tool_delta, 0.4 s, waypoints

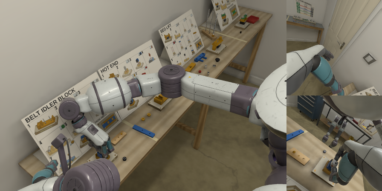R -188 944 712, 0 100 -1, 85 0 -52, 12, tips 24 34 133, 27 79 136, 9 55 93. L -287 593 347, -42 61 67, 74 -19 64, 119, tips 21 14 152, 30 -130 154, 6 -130 154. Base. Camera 1017, 0 65 76, 100 0 0

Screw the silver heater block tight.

R500500500500501508491t500504500i501492500m500500500 L500501500 B500500500
